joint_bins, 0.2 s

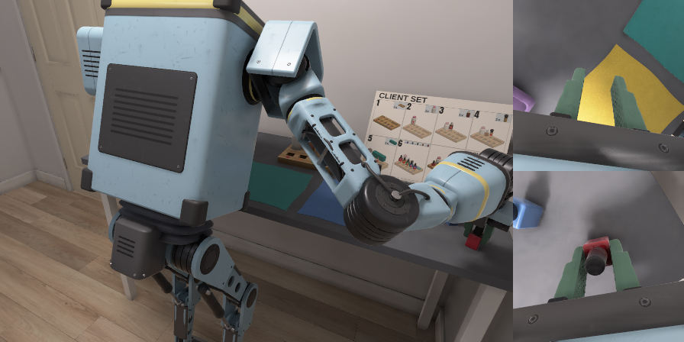R joints -26 41 62 98 63 -79 -10, 179 -711 836, 27 -12 -95, -42 -91 0, 27. L joints 106 53 -83 138 82 -72 20, 366 124 995, 17 -36 -92, -91 -41 -1, 31. Torso joints 447. Base. Camera -608 -497 1314, 80 39 -45, 44 -90 1

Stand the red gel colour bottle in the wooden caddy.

128 128 128 128 128 128 128 46 128 128 128 128 128 128 128 72 128 128 128 128
